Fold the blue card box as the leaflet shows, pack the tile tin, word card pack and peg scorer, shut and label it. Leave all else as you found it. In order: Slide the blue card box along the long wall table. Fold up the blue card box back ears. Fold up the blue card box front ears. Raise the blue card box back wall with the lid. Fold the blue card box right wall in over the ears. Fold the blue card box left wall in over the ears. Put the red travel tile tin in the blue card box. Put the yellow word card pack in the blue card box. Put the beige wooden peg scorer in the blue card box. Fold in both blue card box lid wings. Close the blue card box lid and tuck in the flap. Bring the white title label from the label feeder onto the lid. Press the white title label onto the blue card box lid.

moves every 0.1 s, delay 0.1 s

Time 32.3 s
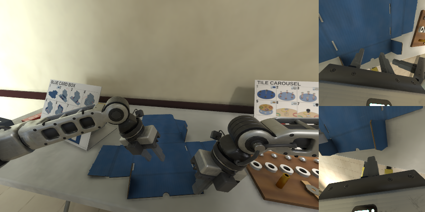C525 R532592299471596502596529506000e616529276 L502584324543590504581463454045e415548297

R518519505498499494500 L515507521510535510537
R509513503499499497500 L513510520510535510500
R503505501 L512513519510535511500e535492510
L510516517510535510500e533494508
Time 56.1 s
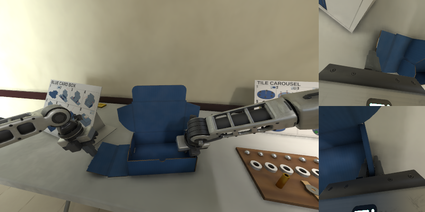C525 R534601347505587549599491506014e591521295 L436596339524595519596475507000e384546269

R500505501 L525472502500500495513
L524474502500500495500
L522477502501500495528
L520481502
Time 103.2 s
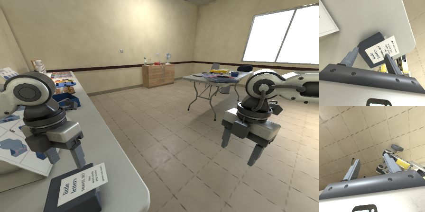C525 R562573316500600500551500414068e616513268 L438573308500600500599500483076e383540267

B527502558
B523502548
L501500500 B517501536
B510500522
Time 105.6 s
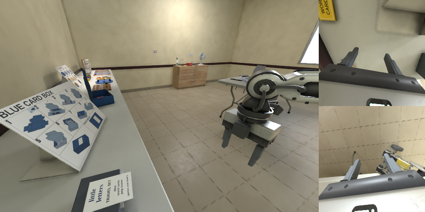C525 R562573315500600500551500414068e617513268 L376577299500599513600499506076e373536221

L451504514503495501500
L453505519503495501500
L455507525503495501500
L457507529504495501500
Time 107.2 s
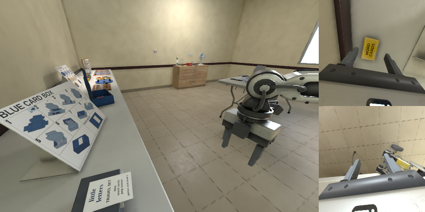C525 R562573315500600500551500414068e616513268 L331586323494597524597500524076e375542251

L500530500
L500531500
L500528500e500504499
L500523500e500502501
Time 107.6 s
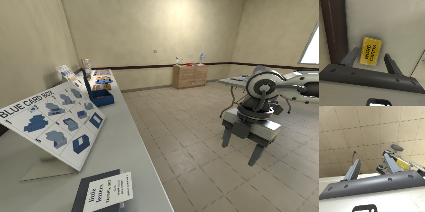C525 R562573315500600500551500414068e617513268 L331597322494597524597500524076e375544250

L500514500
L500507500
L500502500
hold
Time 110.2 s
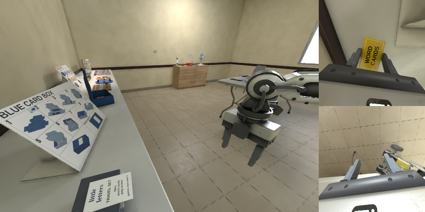C525 R562573315500600500551500414068e617513268 L357578304501597525600501493058e373536220

L551494482500515499500e504497479
L552496486500515499500e503498485
L553498488500515499500
L553497489500515499500
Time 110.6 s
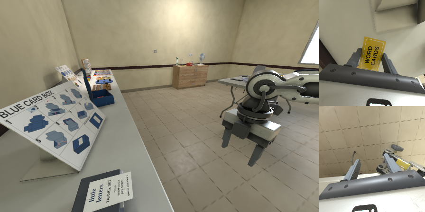C525 R562573315500600500551500414068e617513268 L377576298506597523597501474058e374535214

L553497489500515499500
L552498489500515500500
L552498491500515500500
L553498494499515499500
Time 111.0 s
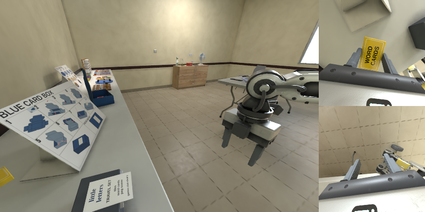C525 R562573315500600500551500414068e617513268 L400575293511597522588501453058e375535213

L553499500499515499500
L552499507500514499500
L551499514500514499500
L549499519500515500500
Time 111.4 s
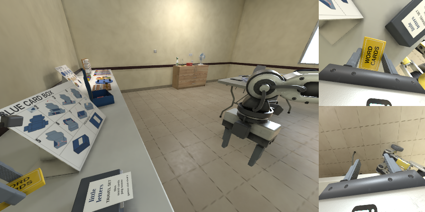C525 R562573315500600500551500414068e617513268 L426574293516597518574500433058e373538233

L548499521500515500500e509507566
L548499522500514499500e516505563
L548499523500514500500e521504561
L548499523500515500500e526502557
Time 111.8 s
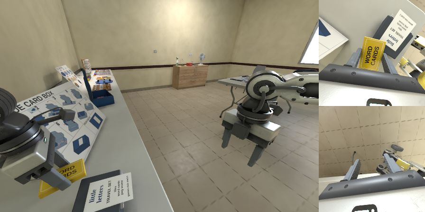C525 R562573315500600500551500414068e617514268 L444574302519597514560500420058e377541255

L548499523501515499500e532501552
L547499522501514499500
L547499523500514500500
L548499523500515500500
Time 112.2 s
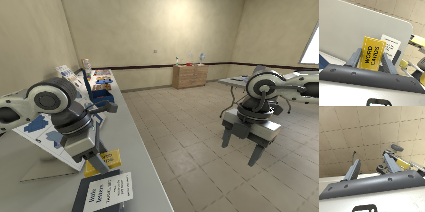C525 R562573315500600500551500414068e617513268 L465574312522597510540500408058e390541278

L548499523501515499500
L548499522501514499500
L546499522501513500500
L544499521500513500500
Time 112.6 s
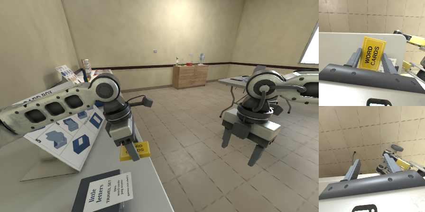C525 R562573315500600500551500414068e617513268 L487573322524597504519500402058e410541294

L537499518500512499500
L529500514501509499500
L516500508501505499500
L505499503
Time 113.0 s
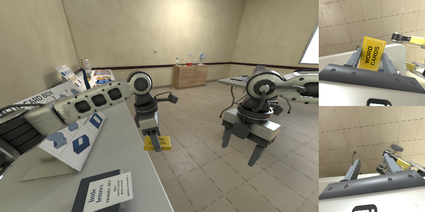C525 R562573315500600500551500414068e617513268 L503573329524597500502500400058e427541302

L500499501
hold
hold
B499500503
B499500509
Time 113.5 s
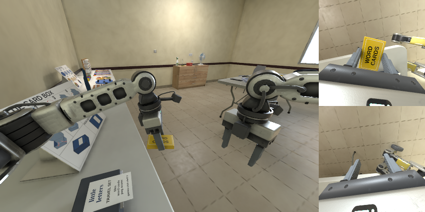C525 R562573315500600500551500414068e616513268 L505573330524597500500500400058e428541302

B499500516
B498500523
B498500530
R499500500 B497500536
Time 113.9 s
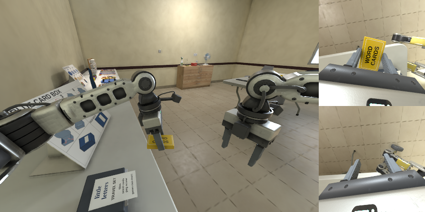C525 R562573315500600500551500414068e616513270 L504573330524597500500500400058e427541301

L499500500 B497500541
B497500547
B496500553
B495500558
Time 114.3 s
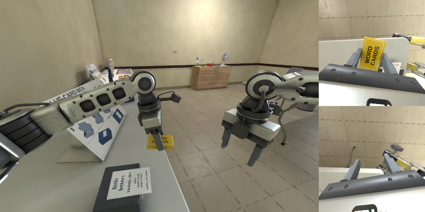C525 R562573315500600500551500414068e615513271 L504573330525597500500500400058e426541300

B495499562
B495499567
B495500571
R499500500 L499500500 B495500574
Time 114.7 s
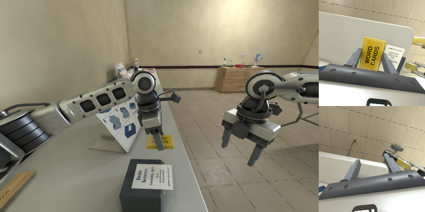C525 R562573315500600500551500414068e615513271 L504573330525597500500500400058e425541299

B494500576
B494499579
R500499500 B494499581
L500500500500499501500 B494499583
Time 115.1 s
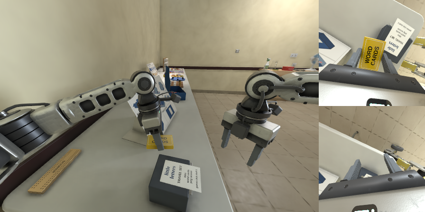C525 R562573316500600500551500414068e616513269 L504573330525597500500500400058e428541302

B494500583
L500499500500500500500 B494500583
B494500583
B494499582
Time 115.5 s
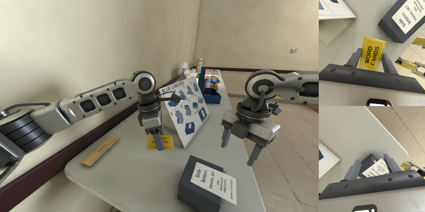C525 R562573316500600500551500414068e616513269 L504573330524597500501500400058e428540302

L500500500 B494499581
B494500579
B494500576
B494500573
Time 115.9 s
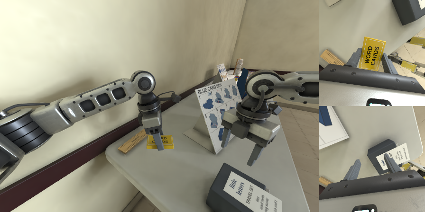C525 R562573316500600500551500414068e616513269 L504573330524597500501500400058e428541302

B495500570
B495500566
B495499562
B496499557
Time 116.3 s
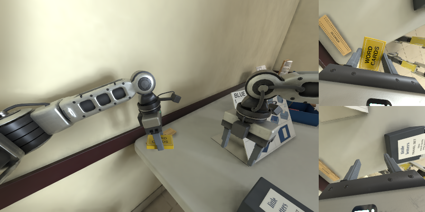C525 R562573316500600500551500414068e616513269 L504573330524597500501500400058e428541302

L501500500 B496500552
B497500547
R500500499 B497500541
B497500534
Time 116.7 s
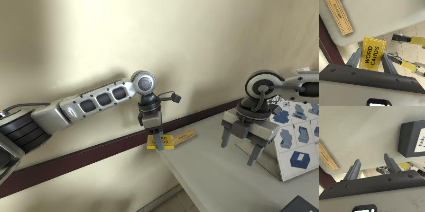C525 R562573316500600500551500414068e616513269 L504573330524597500501500400058e428541302

R501500500 B498500528
B499500522
L501500500 B499500516
R501500499 B499500509
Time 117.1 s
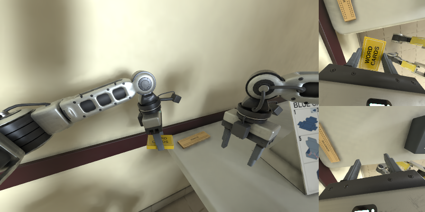C525 R562573315500600500551500414068e616513269 L504573330524597500501500400058e428541301

hold
hold
hold
hold
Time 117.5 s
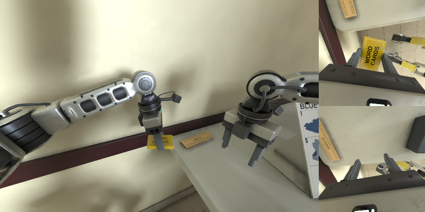C525 R562573315500600500551500414068e617514268 L504573330524597500501500400058e428541302

R496504517500501500500
R493508534
R490510545500502500500
R489511550
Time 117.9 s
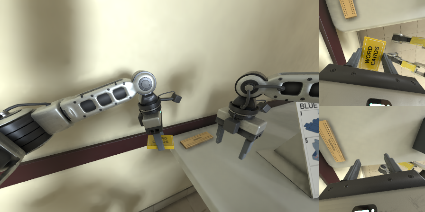C525 R560575325500600499549499413068e613513273 L504573330524597500501500400058e428540302

R488512553501502500500e466503534
R488512554501502500500e462505533
R488511553501502500500
R489511551500502500500
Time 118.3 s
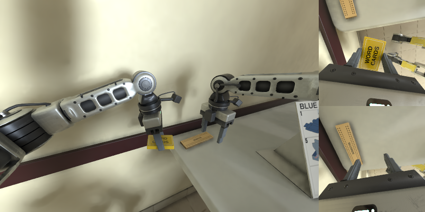C525 R554581351500600499546500411068e594517291 L504573330524597500501500400058e428541302

R490510546501502500500
R492508537501502500500
R496504521
R499501507
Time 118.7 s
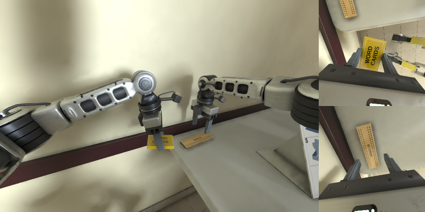C525 R551585366500600499544499410068e579524300 L504573330524597500501500400058e428540302

R500500501
hold
R500502500
R500511500
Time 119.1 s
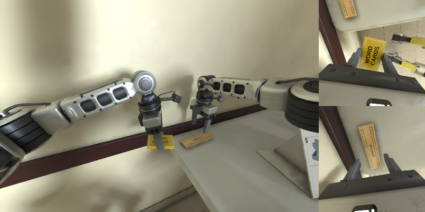C525 R551585367500600500544500410068e579524300 L504573330524597500501500400058e428540302

R500522500
R500529500
R500531500
R500528500
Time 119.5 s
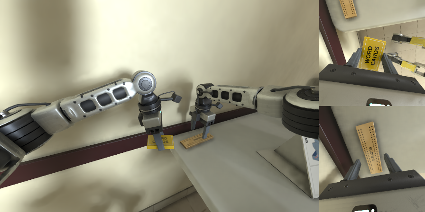C525 R551595367500600500544500410068e579528301 L504573330524597500501500400058e428540302

R500523500
R500514500
R500507501
hold
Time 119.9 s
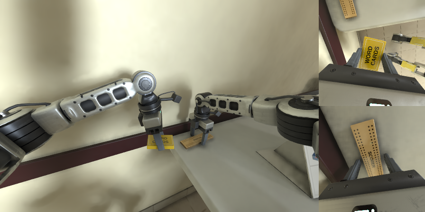C525 R551603367500600500544500410068e578533302 L504573330524597500501500400058e428540302

hold
R500500500500500500479
hold
hold
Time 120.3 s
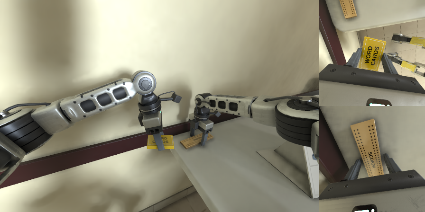C525 R551604367500600500544500410049e578533302 L504573330524597500501500400058e428540302

hold
R500498500
R500489500
R500477500
R500464500
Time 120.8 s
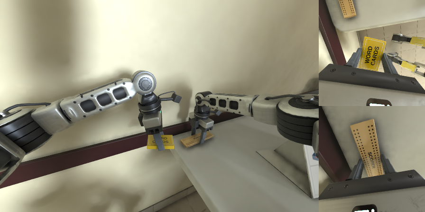C525 R551600367500600500544500410050e578532302 L504573330524597500501500400058e428540302

R500458500
R500471499
hold
R500500500
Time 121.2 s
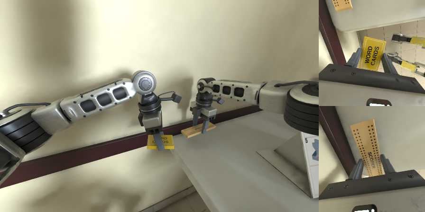C525 R551587367500600500544500410050e579526301 L504573330524597500501500400058e428540302

hold
R500498498
R504488489500504500500e512486493
R509477479500509500500
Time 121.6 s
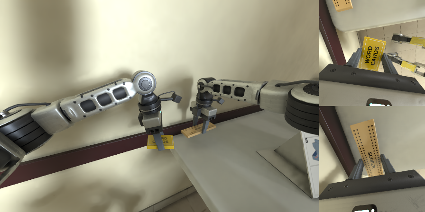C525 R552585364500600500542500409050e581523299 L504573330524597500501500400058e428540302

R513471469500512500500
R515472462500513500500
R517477457500514500500
R518483454500514500500
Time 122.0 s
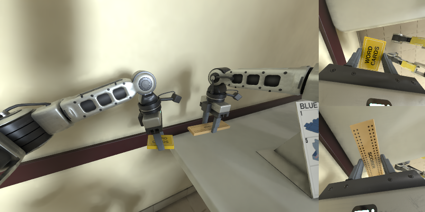C525 R558573349500600501523501403050e597513288 L504573330524597500501500400058e428541302

R518489453499513500500e534489467
R517493455499513500500e531493467
R515495461499511500500e526498471
R513497469499509500500
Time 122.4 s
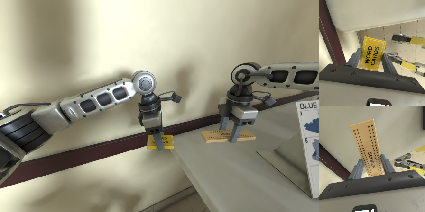C525 R564570332500600501507501400050e608510277 L504573330524597500501500400058e428541302

R507498483
R502499495
hold
R500500500
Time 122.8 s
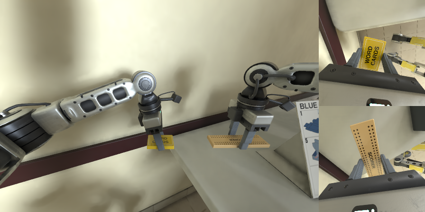C525 R567569325500600500501500400050e614511270 L504573330524597500501500400058e428541302

hold
B498500504
B495500511
B492500518
B488500526
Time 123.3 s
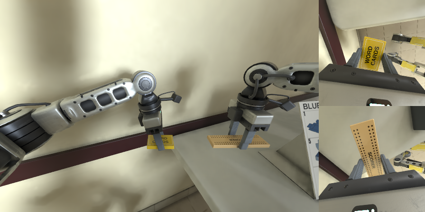C525 R567569325500600500501500400050e614511270 L504573330524597500501500400058e429540303

B485499533
B481499540
L499500500 B478499547
R499499500 B476499553
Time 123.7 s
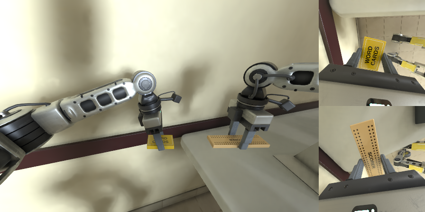C525 R567569325500600500501500400050e615511270 L504573330524597500501500400058e430540304

B474499559
B471498564
R499500500 B469498568
B467498572
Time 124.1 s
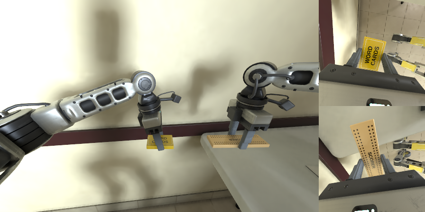C525 R567569325500600500501500400050e615511269 L504573330524597500501500400058e430541306

B466498575
B465497578
B464497580
B463497582
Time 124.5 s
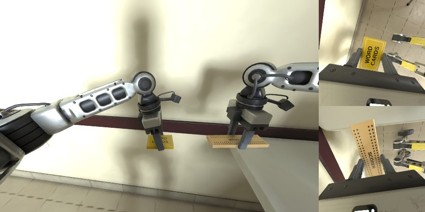C525 R567569326500600500501500400050e615511269 L504573330524597500501500400058e430541306

L499499500 B462497582
B462497582
B463497581
B465498580
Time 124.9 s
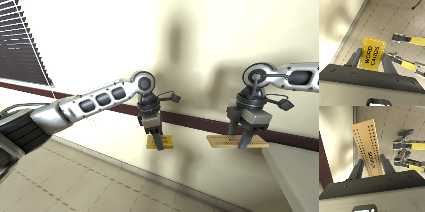C525 R567569326500600500501500400050e614511271 L504573330524597500501500400058e428541302

B466498577
B466498574
B467498570
B470498566
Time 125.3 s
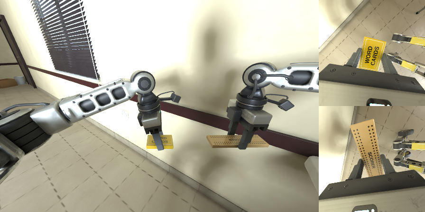C525 R567569326500600500501500400050e615511270 L504573330524597500501500400058e430541306

B473498561
R501500500 L501501500 B475498556
B477499550
B480499544
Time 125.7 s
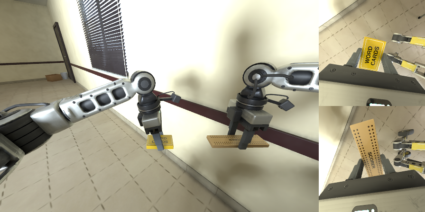C525 R567569326500600500501500400050e615511270 L504573330524597500501500400058e429541305

B483500537
B486500530
B490500523
R501500500 L501499500 B493500515
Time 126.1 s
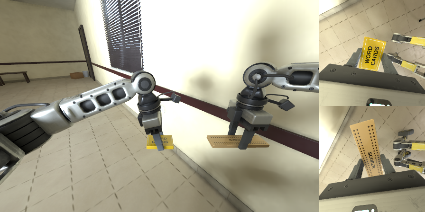C525 R567569326500600500501500400050e614511271 L504573330524597500501500400058e428541302

B497500508
R501500499 L501500500 B498500503
B495500502
B490500505
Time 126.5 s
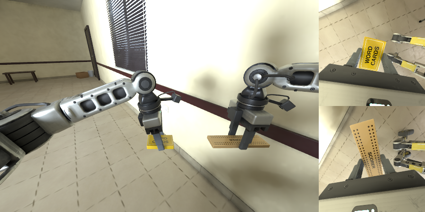C525 R567569325500600500501500400050e614511270 L504573330524597500501500400058e428541302

B484500508
B479500511
B474499513
B469499516
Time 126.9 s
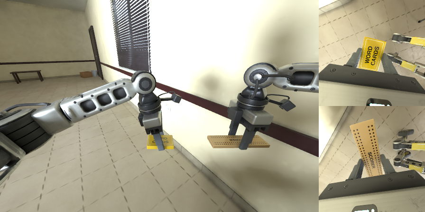C525 R567569325500600500501500400050e614511271 L504573330524597500501500400058e429541304

B465499519
B461500521
B457499523
R499499500 B452499525
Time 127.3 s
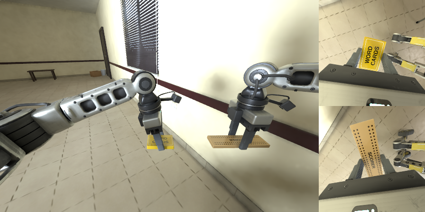C525 R567569325500600500501500400050e614511272 L504573330524597500501500400058e429541305

B448499527
B445499529
B442498531
B439498532
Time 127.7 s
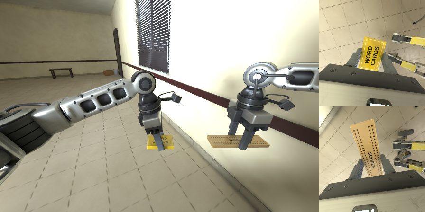C525 R567569325500600500501500400050e614511272 L504573330524597500501500400058e429541306

B436498533
L499499500 B433498535
B431498536
B430497537
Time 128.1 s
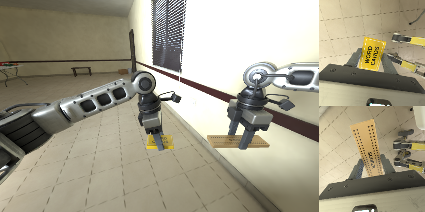C525 R567569325500600500501500400050e614511273 L504573330524597500501500400058e429541307

B429497538
B428497538
B427498538
B426498539
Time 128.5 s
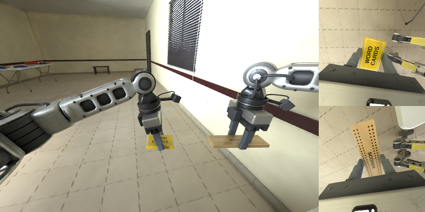C525 R567569325500600500501500400050e614511271 L504573330524597500501500400058e428541302

B426497539
B427497539
B428497538
B429498537
